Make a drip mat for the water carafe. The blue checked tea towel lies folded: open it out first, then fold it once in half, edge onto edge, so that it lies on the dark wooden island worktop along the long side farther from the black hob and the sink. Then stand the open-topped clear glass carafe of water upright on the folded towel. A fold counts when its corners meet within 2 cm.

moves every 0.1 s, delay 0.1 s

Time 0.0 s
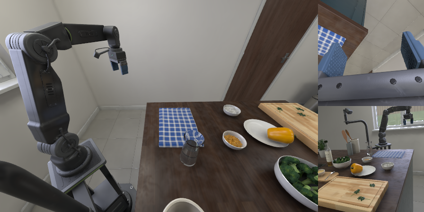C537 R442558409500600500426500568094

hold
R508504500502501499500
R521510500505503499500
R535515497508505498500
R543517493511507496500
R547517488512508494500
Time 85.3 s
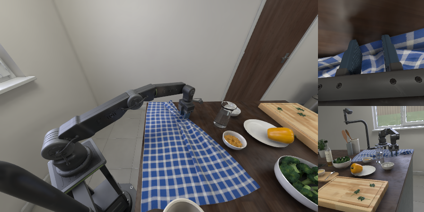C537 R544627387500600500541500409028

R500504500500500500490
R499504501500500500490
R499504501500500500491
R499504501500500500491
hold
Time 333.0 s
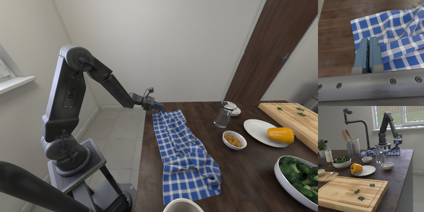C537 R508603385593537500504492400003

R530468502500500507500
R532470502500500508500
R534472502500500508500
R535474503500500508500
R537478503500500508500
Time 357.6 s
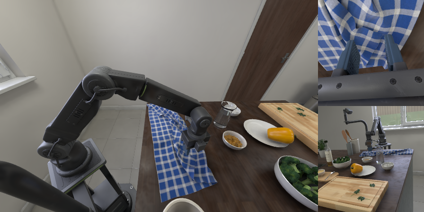C537 R537614316501600500598499519044

hold
hold
hold
R500507502500511500494
R501514504500522500500
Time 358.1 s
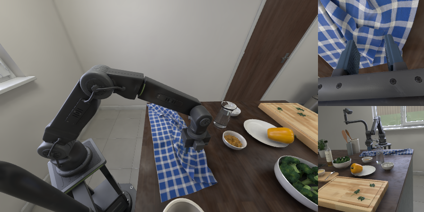C537 R537614317500600500600500507044

R502518505500526500500
R502518504500525500500
R502518503500517500500
R501518502500509500500
R501515501
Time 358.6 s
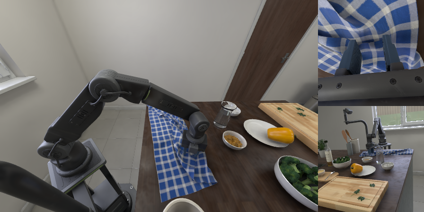C537 R538624318500600500596500472038

R500512500
R500506500
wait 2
R500501500500500500490
R500501500500500500490
R500501500500500500490
hold
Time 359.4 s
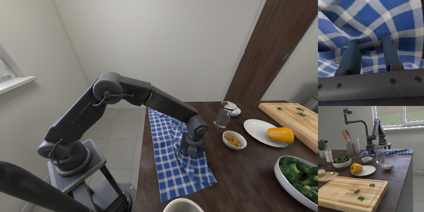C537 R538627318500600499596500471038

hold
R500501500500500500490
R500501500500500500490
R500501500500499500490
R500501500500499500491
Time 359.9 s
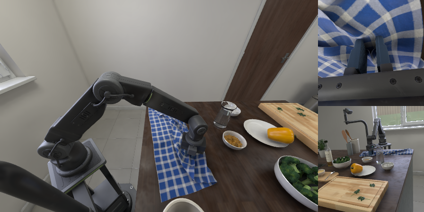C537 R538627319500600499596500471011

R500501500500500500495
hold
hold
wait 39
R500498500
R500495499
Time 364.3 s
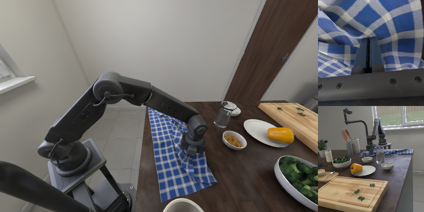C537 R538626319500600499596500471003

R500491499
R500489498
hold
R500497499
hold
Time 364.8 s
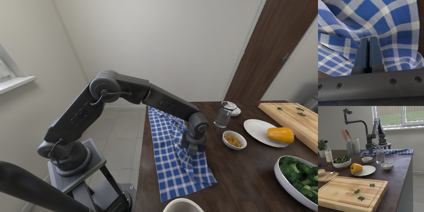C537 R538623318500600499596500471003

hold
hold
R505492498501508496500
R510482497502516493500
R514473495503523490500
R516470494504526489500
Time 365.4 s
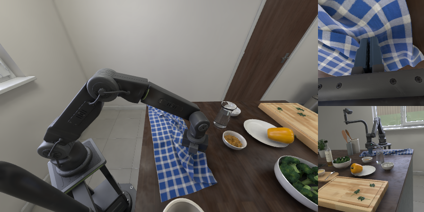C537 R540618317507600501590494457003

R517468492506528488500
R518468492507528487500
R519470492507524486500
R519472493507519484500
R519474493506514483500
